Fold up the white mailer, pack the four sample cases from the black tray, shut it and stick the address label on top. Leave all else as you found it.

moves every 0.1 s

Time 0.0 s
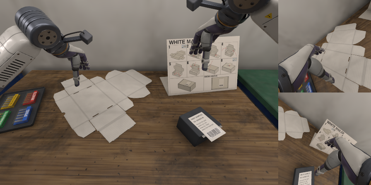C540 R551551356500600500500500600096t515488623i521606624m504606625r487607622l472604602e613546297 L445571362500600500500500400096t515512623i521394624m504394625r487393622l472396602e386565295 E500540

hold
R500497500 L500497500
R500490500e500491500 L500490500e500491500
R500481500e500482500 L500481500e500482500
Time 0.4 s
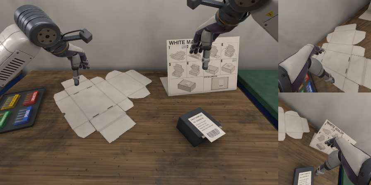C540 R551550356500600500500500600096t515488623i521606624m504606625r487607622l472604602e613546297 L445571362500600500500500400096t515512623i521394624m504394625r487393622l472396602e387565295 E500540

R500475500e500476500 L500475500e500476500
R500474499e500476500 L500475499e500476501
R500477500e499478500 L500477500e501478500
R500485500e501482499 L500484500e499482498
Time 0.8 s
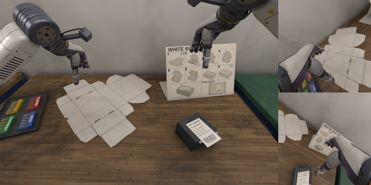C540 R551549356500600500500500600096t515488623i521606624m504606625r487607622l472604602e613547298 L445570362500600500500500400096t515512623i521394624m504394625r487393622l472396602e387565295 E500540

R500493501 Le498488498
R500499500
hold
hold
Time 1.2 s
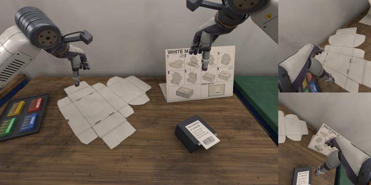C540 R551551356500600500500500600096t515488623i521606624m504606625r487607622l472604602e613546297 L445571362500600500500500400096t515512623i521394624m504394625r487393622l472396602e386565295 E500540

hold
hold
B500505500
B500516499
B500532498
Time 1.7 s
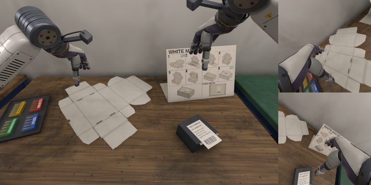C540 R550551356500600500500500600096t515488623i521606624m504606625r487607622l472604602e612546297 L444571362499600500500500400096t515512623i521394624m504394625r487393622l472396602e385564295 E500540

B501546498
B501555498
L496501501 B500558497
B500554497
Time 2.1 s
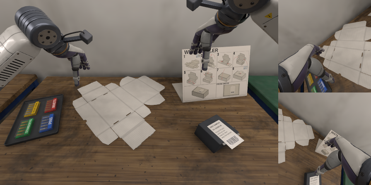C540 R551551355500600500500500600096t515488623i521606624m504606625r487607622l472604602e617546297 L445571362500600500500500400096t515512623i521394624m504394625r487393622l472396602e390564295 E500540

B501546498
B500532499
B500516499
hold
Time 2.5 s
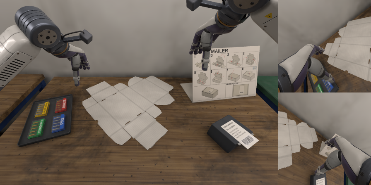C540 R551551356501600500500500600096t515488623i521606624m504606625r487607622l472604602e615546297 L445571362501600500500500400096t515512623i521394624m504394625r487393622l472396602e388565295 E500540

hold
hold
hold
hold
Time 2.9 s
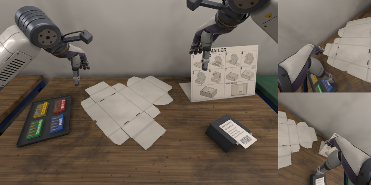C540 R551551356500600500500500600096t515488623i521606624m504606625r487607622l472604602e613546297 L445571362500600500500500400096t515512623i521394624m504394625r487393622l472396602e386564295 E500540

hold
hold
hold
hold
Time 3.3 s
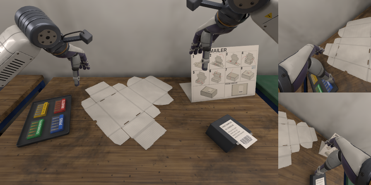C540 R551551356500600500500500600096t515488623i521606624m504606625r487607622l472604602e613546297 L445571362500600500500500400096t515512623i521394624m504394625r487393622l472396602e386564295 E500540

hold
E500502
E500512
E499521
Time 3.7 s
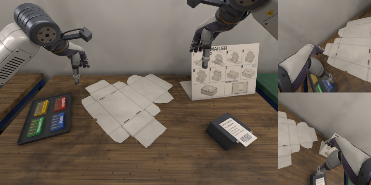C540 R551551356500600500500500600096t515488623i521606624m504606625r487607622l472604602e613546298 L445571362500600500500500400096t515512623i521394624m504394625r487393622l472396602e386564295 E500541

E499522
hold
hold
hold
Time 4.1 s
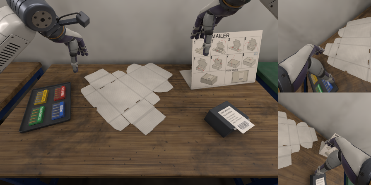C545 R550549357500600500500500600096t515488623i521606624m504606625r487607622l472604602e613545299 L444569363500600500501500400096t515512623i521394624m504394625r487393622l472396602e386563295 E500545

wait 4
Lm500502500
Li498500500m500519499r500511501l500502501
Li496500500m500544485r500542494l502524507
Li495500500m501556462r502564467l506554496
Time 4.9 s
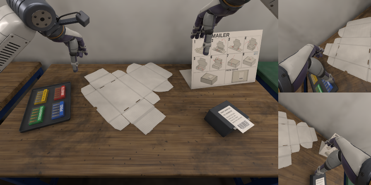C545 R550549357500600500500500600096t515488623i521606624m504606625r487607622l472604602e613545299 L444569363500600500501500400087t515512623i518395624m504426618r487421621l473409608e386563295 E500545

Lm502543456r503552448l507562468
Li498500500m502519468r502525453l504539454
Lr501504475l502513465
Lm501501494l501500485
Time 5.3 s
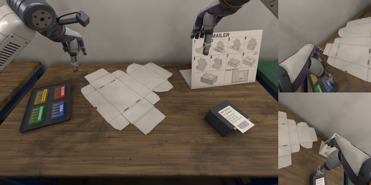C545 R550549357500600500500500600096t515488623i521606624m504606625r487607622l472604602e613545299 L444569363500600500501500400072t515512623i516395624m506456579r490460568l478461565e386563295 E500545

Lm500500495r500500498l501500497
Rm500498500 Lr500500498l501500498
Ri498500500m500481499r500489501l500498501 Ll500500498
Ri496500500m500456485r500458494l502476507
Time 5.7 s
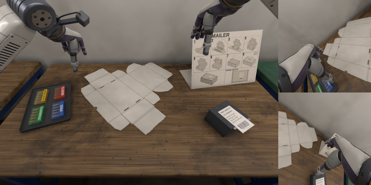C545 R550549357500600500500500600096t515488623i520606624m504595625r487600622l472603603e613545299 L444569363500600500501500400072t515512623i516395624m506456574r490460566l479461562e386563295 E500545

Ri495500500m502444462r502436467l506446496 Ll500500498
Rm502457456r503448447l507438468
Ri498500500m502481468r502476454l504461454
Rr501496475l502488462
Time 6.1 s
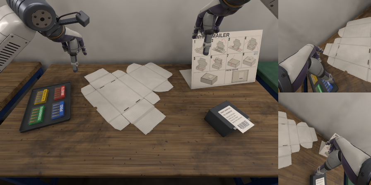C545 R550549357500600500500500600071t515488623i516604624m506544580r490540571l478538570e613545299 L444569363500600500501500400072t515512623i516395624m506456574r490460566l479461560e386563295 E500545

Rm500499494r500500493l500501483
Rm500500495
R499501500r500500498
R496503500499500502500l501500499
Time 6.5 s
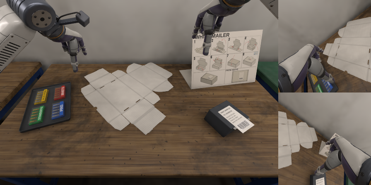C545 R550549357500600500500500600072t515488623i516605624m506544575r490540567l478539561e613545299 L444569363500600500501500400072t515512623i516395624m506456574r490460566l479461560e386563295 E500545

R491506500497500505500
R485510500495500509500e500505501
R479514499493501513500e499508502
R473518498491501517500e498511503
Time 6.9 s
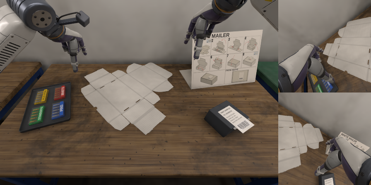C545 R542554356485599492500508600072t515488623i516605624m506544574r490540566l479539560e612546300 L444569363500600500501500400072t515512623i516395624m506456574r490460566l479461560e386563295 E500545

R467520497488502520500e497514504
R461520495484504524500e495513505
R457519492480506527500e495517505
R454518490476508530500e493520506
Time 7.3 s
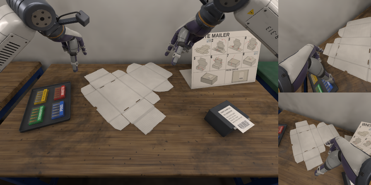C545 R525561352452583472499532595072t515488623i516605624m506544574r490540566l479539560e610552302 L444569363500600500501500400072t515512623i516395624m506456574r490460566l479461560e386563295 E500545

R452514490472510533500e495522504
R452510490466513535500e495524503
R453505493460516535500e493527503
R456500497454518535500e491529503
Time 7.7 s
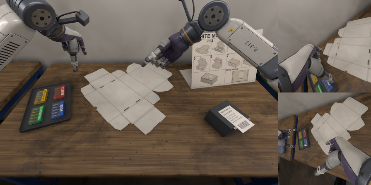C545 R504563348416532455490572569072t515488623i516605624m506544574r490540566l479539560e607562304 L444569363500600500501500400072t515512623i516395624m506456574r490460566l479461560e386563295 E500545

R461498503449520536500e491532501
R468497512443522535500e492533499
R475499522436522534500e490534498
R484506532432522533500e490536496
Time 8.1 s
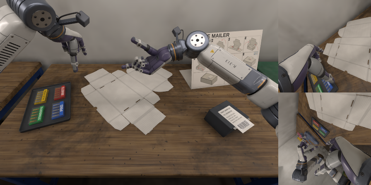C545 R491559355409461489460592503072t515488623i516605624m506544574r490540566l479539560e603574304 L444569363500600500501500400072t515512623i516395624m506456574r490460566l479461560e386563295 E500545

R491514541428522533500e489537494
R497521548425522533500e488536493
R500520548428520533500e487530494
R501511542439519531500e488522496
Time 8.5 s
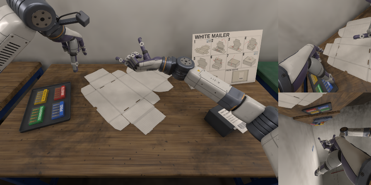C545 R491566377439452563421535450072t515488623i516606624m506544574r490540566l479539560e598588302 L444569363500600500501500400072t515512623i516395624m506456574r490460566l479461560e386563295 E500545

R501497532452518528500e489513500
R500486524462517524500
R500482517467515521500
R501483512469514520500
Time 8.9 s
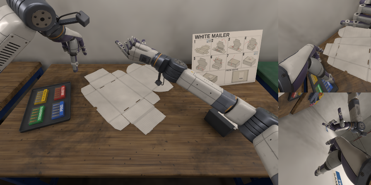C545 R492562388468481593408482465072t515488623i516606624m506544574r490540566l479539560e594591303 L444569363500600500501500400072t515512623i516395624m506456574r490460566l479461560e386563295 E500545

R502489507469513519500
R504498505468513517500
R509508505466512516500
R515518505464512516500
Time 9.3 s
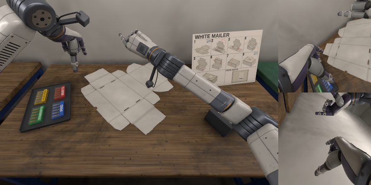C545 R494563390484515598412454493072t515488623i516606624m506544574r490540566l479539560e590591304 L444569363500600500501500400072t515512623i516395624m506456574r490460566l479461560e386563295 E500545

R521528505462513515500
R523535502462513514500
R525539499462513513500e505499498
R524539494463513511500e506498498
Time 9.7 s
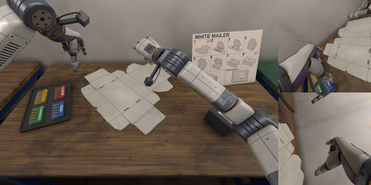C545 R505581390493566574427445542072t515488623i516606624m506544574r490540566l479539560e591592304 L444569363500600500501500400072t515512623i516395624m506456574r490460566l479461560e386563295 E500545

R523536490465513509500e506498498
R519532486469511508500e505499498
R517528484472510507500e505499498
R514523483475509505500e504499499
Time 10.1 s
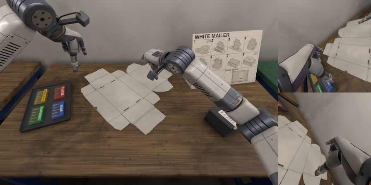C545 R513595383493591541442463572072t515488623i516606624m506544574r490540566l479539560e593592303 L444569363500600500501500400072t515512623i516395624m506456574r490460566l479461560e386563295 E500545

R512519484479508504500e503499499
R509514485483506503500
R507511487486504502500
R505508490489503501500
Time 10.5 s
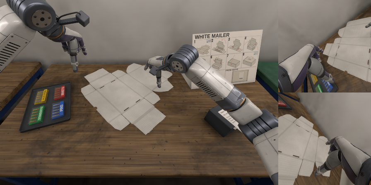C545 R516601376491598519449479583072t515488623i516606624m506544574r490540566l479539560e594592302 L444569363500600500501500400072t515512623i516395624m506456574r490460566l479461560e386563295 E500545

R504505494493502501500
hold
R500501499499500500500
hold
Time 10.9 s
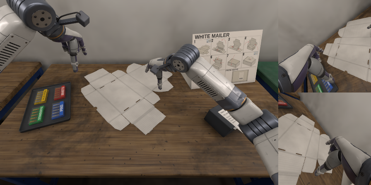C545 R517602375491598515450482585072t515488623i516606624m506544574r490540566l479539560e595592302 L444569363500600500501500400072t515512623i516395624m506456574r490460566l479461560e386563295 E500545

hold
hold
R500510500 L492512521502502500500
R500521500 L483525543504504500500
R500529501 L478534555505505499500
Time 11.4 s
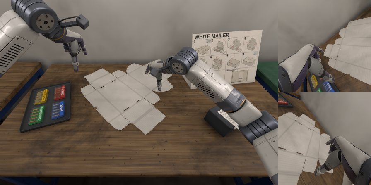C545 R517606375491598515450482585072t515488623i516606624m506544574r490540566l479539560e595594301 L441574371500600502498502400072t515512623i516395624m506456574r490460566l479461560e386565296 E500545

R500528501 L478533556505505499500
R501527500500501500500 L479532555506505500500
R501527500 L480531554506505500500
R500528500 L479532554506505500500
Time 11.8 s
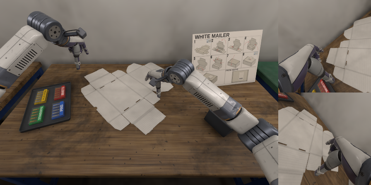C545 R517617375491598515451483585072t515488623i516606624m506544574r490540566l479539560e595599297 L432587393501600508491509401072t515512623i516394624m506456574r490460566l479461560e390571298 E500545

R499526500 L479532554506504499500e520505515
R500516500 L479535551506502500500
L480537546506499500500
L483543532504492500500
